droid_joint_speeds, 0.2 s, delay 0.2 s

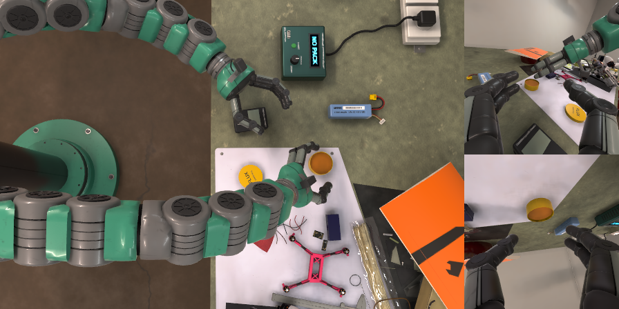R joints -11 22 14 8 24 15 -130, 977 -228 82, 67 27 -69, -24 96 14, 75, tips 0 -47 146, 12 46 147, -12 46 147. L joints -41 22 30 13 85 20 -32, 890 -94 116, 58 -82 -3, -80 -58 15, 71, tips 0 45 145, 12 -44 147, -12 -44 146. Camera 766 -269 937, 2 13 -99, 98 -18 0

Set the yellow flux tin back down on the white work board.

[0.04, -0.07, -0.01, 0.05, -0.10, 0.00, 0.04, 0.40, 0.000, 0.000, 0.000, 0.000, 0.000, 0.000, 0.000, 0.000, 0.000, 0.00, 0.00, 0.00, 0.00, 0.00, 0.00, 0.00, 0.43, 0.000, 0.000, 0.000, 0.000, 0.000, 0.000, 0.000, 0.000, 0.000]
